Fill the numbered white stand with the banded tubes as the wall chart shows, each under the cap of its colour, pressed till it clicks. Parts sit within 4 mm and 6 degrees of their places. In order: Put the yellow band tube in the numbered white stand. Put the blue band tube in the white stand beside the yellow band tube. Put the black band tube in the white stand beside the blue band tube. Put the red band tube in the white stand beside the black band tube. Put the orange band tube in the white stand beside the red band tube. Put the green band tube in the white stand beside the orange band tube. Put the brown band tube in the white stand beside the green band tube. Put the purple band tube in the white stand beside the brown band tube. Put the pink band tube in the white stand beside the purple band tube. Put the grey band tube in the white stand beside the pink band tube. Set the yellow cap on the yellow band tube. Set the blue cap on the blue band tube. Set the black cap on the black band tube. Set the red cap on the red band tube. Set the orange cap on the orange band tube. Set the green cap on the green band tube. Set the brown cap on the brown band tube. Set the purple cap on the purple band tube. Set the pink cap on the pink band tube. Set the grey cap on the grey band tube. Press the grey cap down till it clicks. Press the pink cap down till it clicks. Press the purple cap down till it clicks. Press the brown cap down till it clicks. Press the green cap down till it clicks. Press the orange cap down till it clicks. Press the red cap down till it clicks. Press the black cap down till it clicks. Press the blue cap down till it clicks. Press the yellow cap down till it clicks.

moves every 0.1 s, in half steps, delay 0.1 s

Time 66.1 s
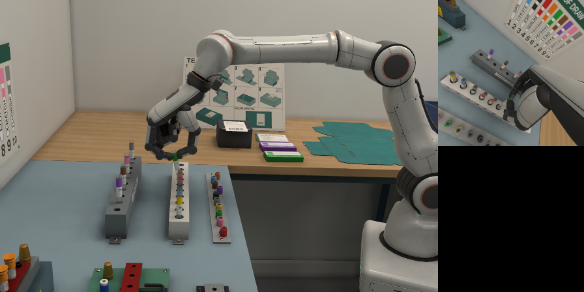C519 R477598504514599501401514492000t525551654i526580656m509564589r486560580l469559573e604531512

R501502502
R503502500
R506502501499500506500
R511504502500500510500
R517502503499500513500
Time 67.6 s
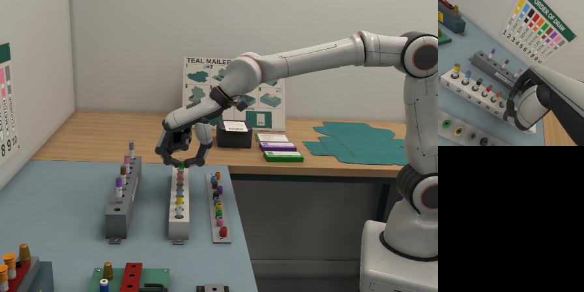C519 R481604505492600499401492492000t525551654i526580656m509564589r486560580l469559573e621525513

R501508502t501504499i501496498r500501499
R501508502t500501500i500499500r500500499
R503508500t500499500i500501500r500499500
Rt500499500i500501500r500499500
Rt500498499i500502499
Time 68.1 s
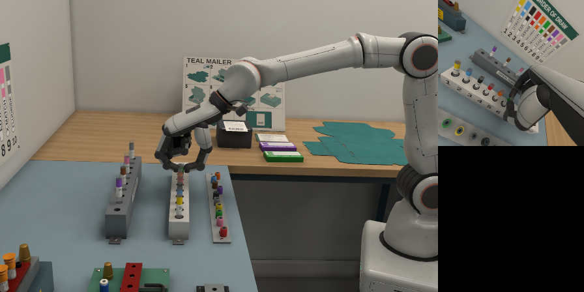C519 R481606505492600499401492492002t524550654i526581657m509564589r486559580l469559572e620525513

Rt500498499i500502499r500501500
R501498502t500493500i499508500m500499504r500499503l500499502
R501496502t500495501m500498509r500498506l501496504
R501478502m500497511r500499504l501498507
R503458500i499501500m500499510r500499508l501499504
R495438496m500500506l500500503
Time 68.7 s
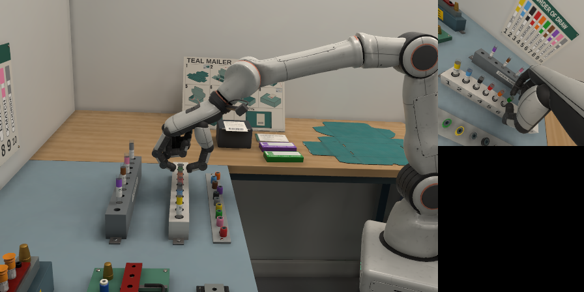C519 R481605505493600499401493492011t524543655i525590657m509561598r486558585l470556577e620525513

R482434488r499499506l500500502
R454450474m500501502l500500502
R431474459500500497500r500500503l501500502
R415488448l501500502
R411490445m500500501l501500503
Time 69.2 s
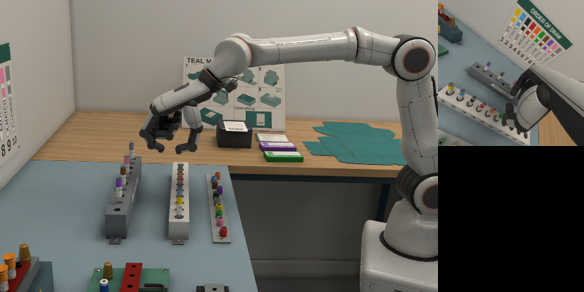C519 R472592499494600499401493492011t524543655i525590656m509562605r486557593l469556581e612528511

R414490446500500500500
R421494451
R443512465
R466532480
R487542492
